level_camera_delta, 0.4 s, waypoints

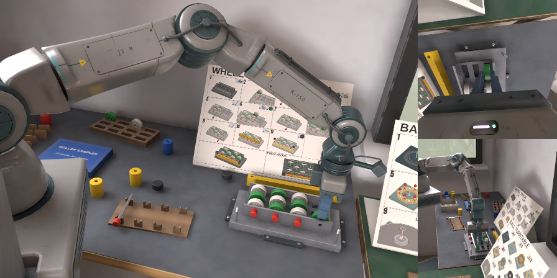R 307 578 706, 0 100 1, -26 1 -97, 13. Base. Camera 648, 3 50 87, 100 -7 0

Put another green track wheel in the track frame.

R500505500500499500510 B500500500
